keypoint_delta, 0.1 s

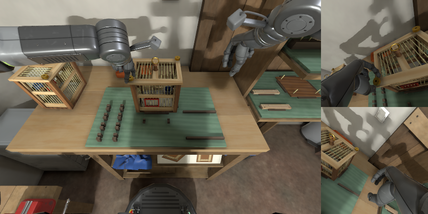R 230 268 377, 0 100 0, 0 0 100, 30, tips 15 24 125, 24 69 125, 6 69 125, -10 40 66, -21 39 60. L -120 338 417, 0 100 4, 26 4 -97, 4, tips -1 -32 124, 31 -59 125, 7 -45 70, -10 -41 62, -21 -41 56. Base. Head 0 50. Camera 1396, 0 79 62, 100 0 0

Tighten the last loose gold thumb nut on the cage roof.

R500500500500500495500500504t500500500i500500500m500501500r500500500l500500500 L500500500502501490497500510t510508500i491492500m500500499r500500499l500500500 B500500500
